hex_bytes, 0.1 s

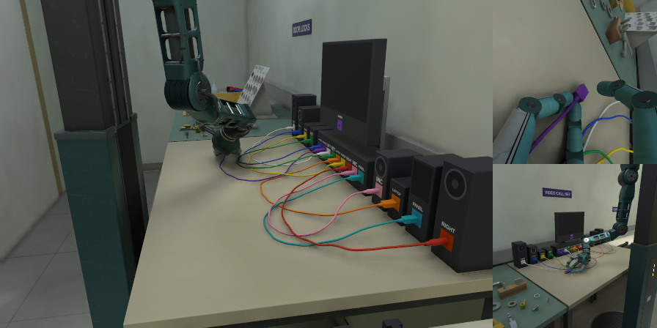R -73 343 1258, 2 51 86, 87 -44 24, 26, tips 0 -12 153, 36 21 152, -8 5 153. Base. Camera 1210, -1 30 95, 100 3 0

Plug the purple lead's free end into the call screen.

8008008007FA80A801D6D800816804800800800800800800800800800
